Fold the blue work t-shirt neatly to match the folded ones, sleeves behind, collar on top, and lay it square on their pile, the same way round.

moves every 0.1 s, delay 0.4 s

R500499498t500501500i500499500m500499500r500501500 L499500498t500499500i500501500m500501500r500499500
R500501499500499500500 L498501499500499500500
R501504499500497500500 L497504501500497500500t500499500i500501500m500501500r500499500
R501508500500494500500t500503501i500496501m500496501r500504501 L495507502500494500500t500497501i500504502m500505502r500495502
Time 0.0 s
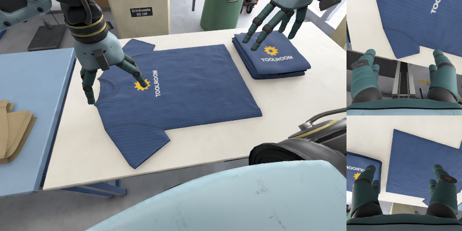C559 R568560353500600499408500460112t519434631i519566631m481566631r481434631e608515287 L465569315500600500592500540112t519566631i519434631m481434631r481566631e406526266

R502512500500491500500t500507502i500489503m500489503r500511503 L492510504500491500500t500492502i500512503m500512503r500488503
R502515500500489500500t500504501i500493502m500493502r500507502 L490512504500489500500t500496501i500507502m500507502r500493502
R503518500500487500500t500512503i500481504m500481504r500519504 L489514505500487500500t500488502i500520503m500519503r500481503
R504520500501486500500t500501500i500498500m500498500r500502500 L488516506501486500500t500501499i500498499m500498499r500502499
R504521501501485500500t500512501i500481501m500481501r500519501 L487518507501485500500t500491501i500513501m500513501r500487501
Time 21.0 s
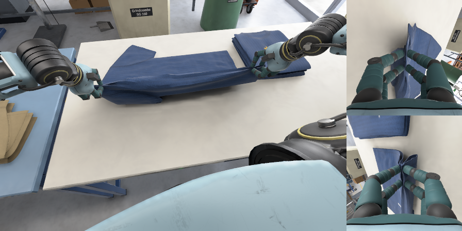C559 R581597360492586550514551415002t518487629i519505627m481507628r481489630e613516269 L433597336492586550487449585002t519511629i519493628m481493629r481509629e388537251

R502515479502500501500 L503516479
R503515479 L503515479501500500500
R502514479502500500500 L502514479
R502514479 L502514479502500501500
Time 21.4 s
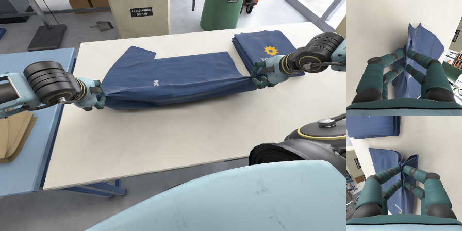C559 R581602355492585551514552416002t518487629i519505627m481507628r481489630e613514267 L434602331492585551486448584002t519511629i519493628m481493629r481509630e387539249

R503513480501500500500 L502514479e496506493
R503513480501500500500 L503514479502500500500e496503493
R503513480 L503513480502500500500e496505493
R502513479502500500500 L503513480
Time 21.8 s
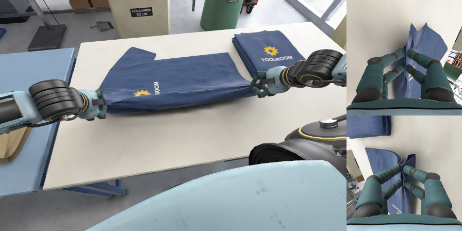C559 R582607348491584553514554417002t518487629i519505627m481507628r481489630e613514264 L435607325492585552486447584002t519511629i519493628m481493629r481509630e385541247

R502513479r500537473 L503513480502500500500
R502512480502500500500 L503513479
R503512480502500500500 L502512479502500501500
R503512480 L502512480502500501500
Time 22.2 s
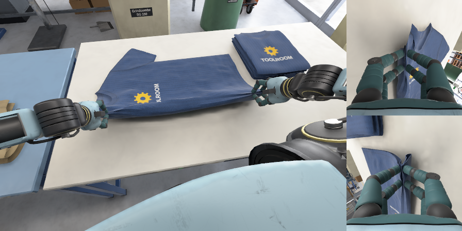C559 R584612343491584554514555417002t518487629i519505627m481507628r481489630e614516260 L436612319491584554487445583002t519511629i519493628m481493629r481509630e383543244

R502511481 L502511481
R502511482501500500500 L503511482
R502510483 L503510483
R502510483 L502510483
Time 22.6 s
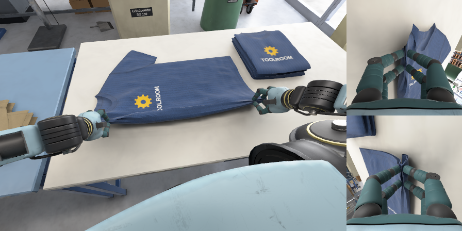C559 R585616337491582556514557419002t518487629i519505627m481506627r481489630e615519255 L437616313491583556487444582002t519511629i519493628m481493629r481509630e382546242

R502509483m500469478 L502510483
R502509483 L502510482e498504495
R503509483 L502509483
R502509483 L502509484
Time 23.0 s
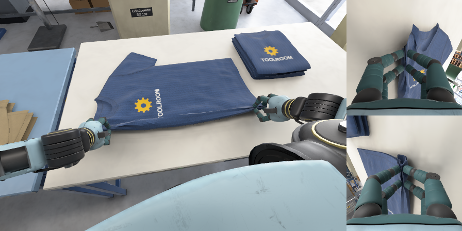C559 R585619331491582557514558420002t518487629i519505627m481506627r481489630e616523250 L438620307491582556487443581002t519511629i519493628m481493629r481509630e381549240

R502509485 L502508485
R502508487 L502508487
R501506489 L502506489
R501504491 L501505491
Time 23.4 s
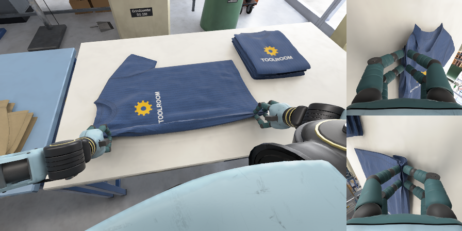C559 R586622326491582557514558420002t518487629i519505627m481506627r481489630e616525245 L439623302491582556487443581002t519511629i519493628m481493629r481509630e380551238

hold
hold
hold
R500500499
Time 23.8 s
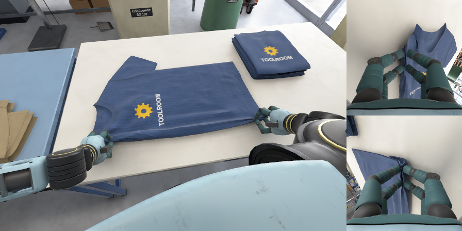C559 R587625322491582557514558419002t518487629i519505627m481506627r481489630e615527242 L440625299491582556487443581002t519511629i519493628m481493629r481509630e380553237

hold
L500500499501500500500
hold
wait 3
R500500499500500501500
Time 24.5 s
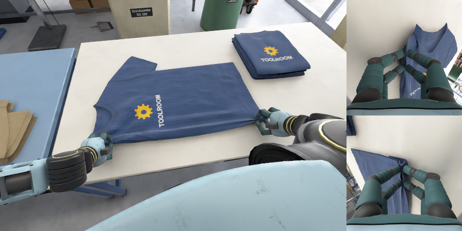C559 R587626321491582557514558419002t518487629i519505627m481506627r481489630e615527241 L440626298491582556487443581002t519511629i519493628m481493629r481509630e380553236

R501500498
R502501498
hold
R501500498
hold
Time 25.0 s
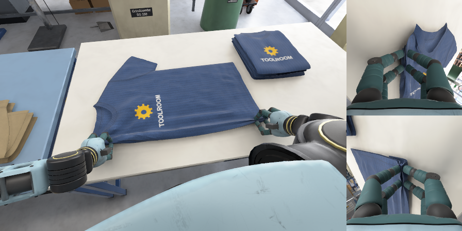C559 R587626322491582557514558419002t518487629i519505627m481506627r481489630e615527241 L440626298491582557487443581002t519511629i519493628m481493629r481509630e380553236

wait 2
L500499499500500500500
R500499499499500499500t500523487i500471479m500471480r500535475 L500499499499500500500t500478488i500530480m500531479r500467477
Rt500521489i500474483m500474483r500532478 Lt500482491i500526484m500526483r500471482
Rt500520490i500476485m500476485r500531480 L499499499499500500500t500483492i500524486m500524485r500474484
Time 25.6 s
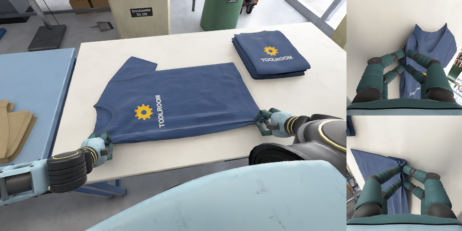C559 R587626321491582557513558419002t518487629i519505627m481506627r481489630e615527240 L440626298491582557487443581002t519511629i519493628m481493629r481509630e380553236

R500499499499500500500t500515494i500482491m500482491r500524487 L499499499499500500500t500488494i500517491m500518490r500480489
R500499498499500500500t500504498i500499499m500498499r500508496 Lt500498499i500502499m500503498r500495497
R500499498498500500500t500497501i500510503m500509503r500496500 L500499498498500499500t500505501i500492502m500492502r500506501
Rt500494501i500515503m500513503r500492500 Lt500508502i500487503m500488503r500510502
Rt500493502i500514503m500512503r500491501 Lt500509502i500487503m500487503r500511502
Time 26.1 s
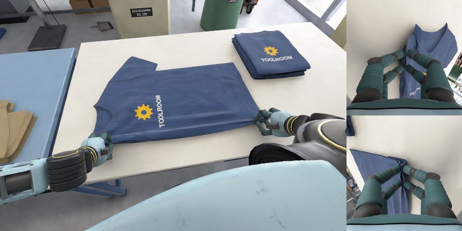C559 R587626321491582556514557419002t518487630i519505628m481506628r481488631e615526241 L440626298491583556487444582003t519511629i519493628m481493629r481509630e380553236

R500499499499500500500t500493501m500509502r500492501 L500499499499500500500m500491501r500509501
R500499499498500499500t500497500m500504500r500496500 L500499499498500500500t500503500i500496500m500496500r500504500
Rt500497500i500503500m500504500r500496500 Lt500503500i500497500m500497500r500503500
R499499499498500499500 L500499499497500500500m500498500
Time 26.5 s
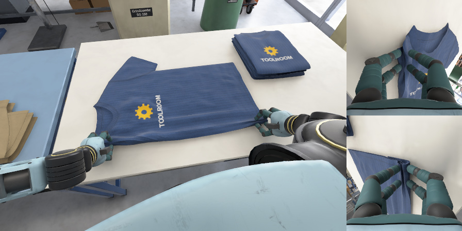C559 R587626321491583554514555418017t518483631i519515630m481515630r481484631e615525242 L440626297492584554487445583017t519517631i519484630m481484631r481515631e380553236

R500498499497500500500t500497500i500503500m500503500r500497500 L500499499497500500500t500503500i500497500m500497500r500503500
R500497498496500500500 L500497498496500499500
R501496498495500499500t500497500i500503500m500503500r500497500 L500496498495500499500t500503500i500497500m500497500r500504500
R501494498493500498500 L500495498493500498500
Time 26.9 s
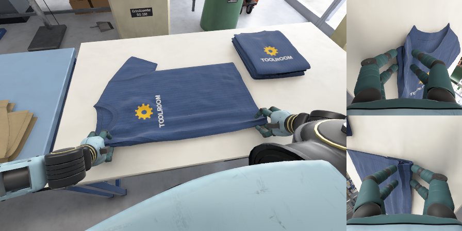C559 R587626321492585553514553417029t518478631i519523631m481522631r481477631e615524244 L440626297492585552487447584029t519523631i519478631m481478631r481522631e380552237

R501492498490500498500t500497500i500503500m500503500r500497500 L500493498491500498500t500503500i500497500m500497500r500503500
R500490498488500498500e488467531 L500491498488500498500
R499489497487500498500t500497500i500503500m500503500r500497500e483464535 L500489498487500498500t500502500i500497500m500497500r500503500
R499488497487500498500 L500488498486500498500
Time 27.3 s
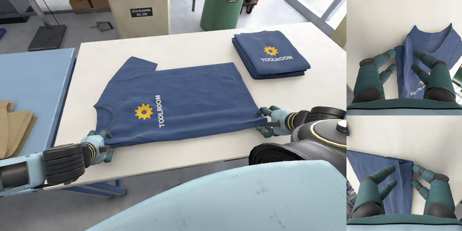C559 R588625320493587548515549414035t518474631i519526631m481525631r481475631e614519249 L440625297492587548486452586035t519526631i519475631m481475632r481526631e380551237

R500487497487500498500t500498500i500502500m500503500r500497500 L500487497487500498500t500502500i500497500m500497500r500503500
R500487498488500498500i500502500r500498500e468463538 L500486498488500498500i500498500
R500487500489500498500t500498500i500502500m500502500r500498500e469469532 L500486498489500498500t500502500i500498500m500498500r500502500
R499487502491500498500m500502500 L499486501490500498500
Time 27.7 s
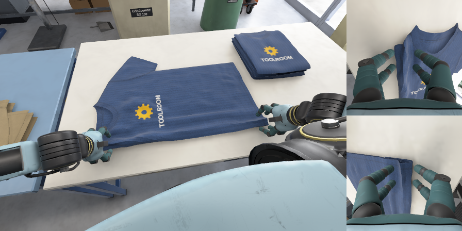C559 R588622319495593536515536408041t518471631i519528631m481528631r481472631e609508259 L440622296494593536485464592041t519528631i519472631m481472632r481528631e381547239

R498486504492500499500t500498500i500502500m500502500r500498500 L499486503491500498500t500502500i500498500m500498500r500502500
R497486508492500500500i500502500m500502500 L499486508492500498500
R497484513492500500500t500498500i500503500m500502500r500497500e512510492 L499485513492500499500t500503500i500497500m500497500r500502500e507489512
R496484517492500500500m500502500r500498500e514513496 L497483518492500499500i500498500r500502500
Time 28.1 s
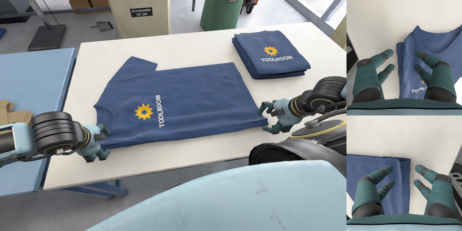C559 R588618319497597524516525404044t518470631i519530631m481530631r481470631e602499268 L440618295496597525484475596044t519530631i519470631m481470631r481530631e381545240

R496483521493500499500t500498500i500502500m500502500r500498500e512513502 L497483522492500499500i500498500r500502500
R496483524493500499500m500502500 L496483524493500499500
R495482525493500499500t500498500i500502500m500502500r500498500 L495483525494500499500t500502500i500498500m500498500r500502500
R495482525494500499500 L496483525495500499500
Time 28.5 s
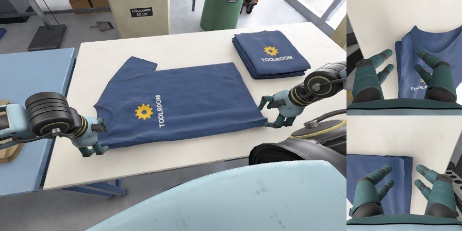C559 R587614322498599516516516403048t518468631i519532631m481532631r481468631e601498269 L440614298498599516484484597049t519532631i519468631m481468631r481532631e382542242

R495483524495500499500m500502500r500498500 L496484525495500499500i500498500r500502500
R495485522496500499500i500501500 L496485523495500499500
R496487520496500499500t500499500i500501500 L496487520496500499500m500499500
R497489517 L497489516497500499500
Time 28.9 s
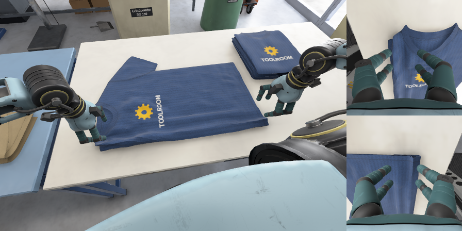C559 R586609329499600508517508402052t518466631i519534631m481534631r481466631e604502270 L438609306499600507484493598052t519534631i519466631m481466631r481534631e385539248

R497492513498500500500 L498492512
L498495507499500500500
hold
R500498500
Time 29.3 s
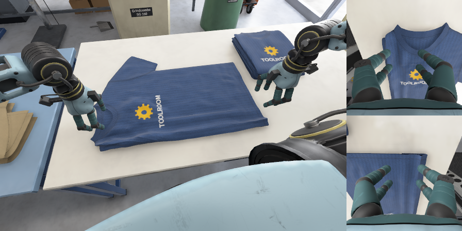C559 R585604336500600502517502401054t518465631i519535631m481535631r481465631e605504275 L437604313500600502484498599054t519535631i519465631m481465631r481535631e389538253

hold
hold
hold
hold
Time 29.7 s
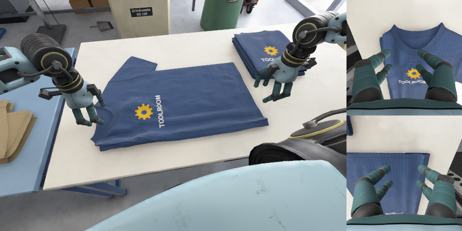C559 R584603339500600501517501401054t518465631i519535631m481535631r481465631e605506277 L437603316500600500484500599054t519535631i519465631m481465631r481535631e391538255

hold
R498499500
hold
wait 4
R498498499 L498500497
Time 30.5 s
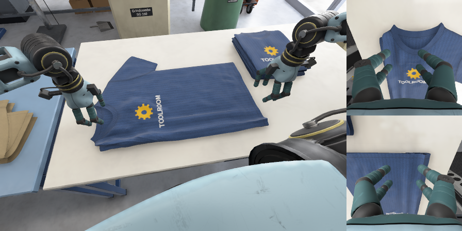C559 R584602340500600501517501401054t518465631i519535631m481535631r481465631e606506278 L437602316500600500484500599054t519535631i519465631m481465631r481535631e391537255

R496498498 L497500495 B501498498
R493499498500499500500 L494500493500499500500 B502497495
R490500497 L492499490 B504495493
R487500497499498500500 L489499487500498500500 B505494491
R484499497500498500500 L486499483500498500500 B505492490
R481499496500497500500 L483500480500497500500 B506491488
R478499494500496500500 L481499477500496500500 B507490487
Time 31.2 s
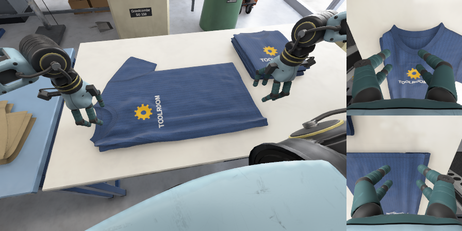C559 R583602340500600501517501401054t518465631i519535631m481535631r481465631e606506278 L436603315500600500484500599054t519535631i519465631m481465631r481535631e390538254

R476499493500496500500 L480500474500496500500 B508489485
R473500493500496500500 L478500473499496500500 B508488484
R472500492500496500500 L477500470499496500500 B509487483
R471500492500495500500 L476500468499495500500e486501465 B509487482
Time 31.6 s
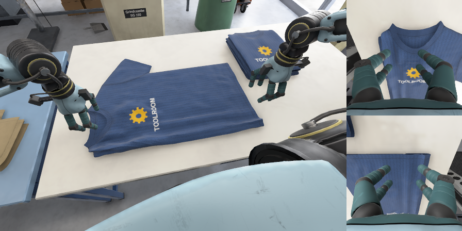C559 R578602339500600500519500402054t518465631i519535631m481535631r481465631e605506279 L432602310500600501482500598054t519535631i519465631m481465631r481535631e387538249

R470500491500495500500 L476500466500495500500e487499461 B509486481
R469499491500495501500 L476500465500495500500e488502459 B509486481
R469499490500495501500 L476499465500495500500e490504458 B510486481
R469499490500495501500 L477499465499495500500 B510486481
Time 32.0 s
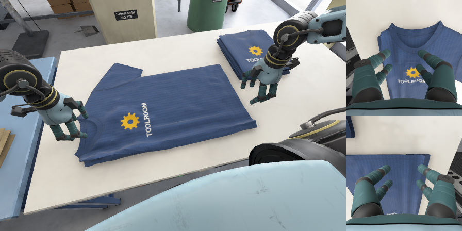C559 R570602337501600500523500403054t518465631i519535631m481535631r481465631e604506281 L425602303500600500477500597054t519535631i519465631m481465631r481535631e382538240

R469500490500495500500 L477500465499495500500 B509486481
R470500489500495500500 L478500466499495500500 B509486482
R472500488500495501500 L480500466500496500500 B509487483
R473499488500496501500 L481500467499496500500 B508488484
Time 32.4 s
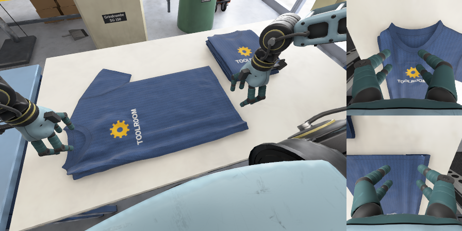C559 R561602335501600500529500404054t518465631i519535631m481535631r481465631e603506285 L418603292500600501472499596054t519535631i519465631m481465631r481535631e378539227

R475500490500496501500 L483500469499496500500 B507489484
R477499490500496500500 L484500472499496500500 B507490486
R479499491 L486499475500496501500 B507491488
R482500492500497500500 L488500478 B506492490
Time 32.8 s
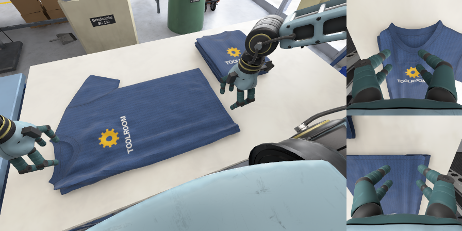C559 R551602332501600501534500406054t518465631i519535631m481535631r481465631e600506289 L410602281500600501467499594054t519535631i519465631m481465631r481535631e376541213

R485500493500497501500 L490500481500498500500 B504493491
R489500494 L493500484500498500500 B503495493
R492499494 L495499487 B502496495
R494499496 L497499491 B502498497
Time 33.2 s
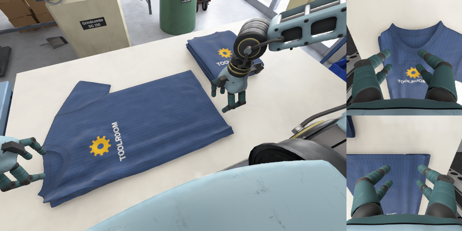C559 R543602329501600501538500407054t518465631i519535631m481535631r481465631e598506294 L405603273500600500463500593054t519535631i519465631m481465631r481535631e377544201

hold
L499500498
hold
hold
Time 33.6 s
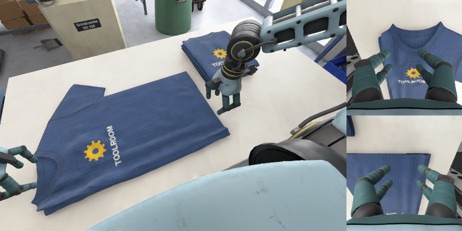C559 R539602327500600501540500409054t518465631i519535631m481535631r481465631e595505296 L402602267500600501460499592054t519535631i519465631m481465631r481535631e379546194

hold
hold
R499501504 L499501504
R496503508 L497503509
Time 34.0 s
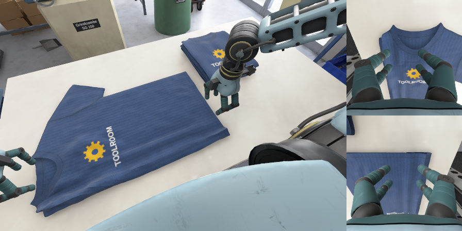C559 R538602327500600500540500408054t518465631i519535631m481535631r481465631e595505296 L402603266500600501460500592054t519535631i519465631m481465631r481535631e379546193

R493505514 L494505515
R491507519 L492507520
R489509524 L490508524
R488510527 L488509527
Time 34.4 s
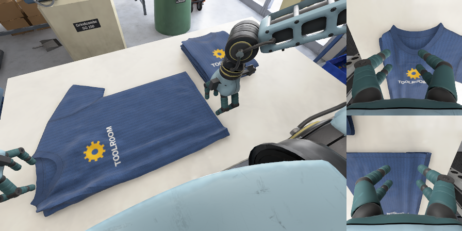C559 R538602327500600500540500408054t518465631i519535631m481535631r481465631e595506296 L402603267500600501460500592054t519535631i519465631m481465631r481535631e379546193

R486511530 L487511530
R485512531 L486512533
R484513533e481516526 L486512535
R484513534e483519525 L485513535
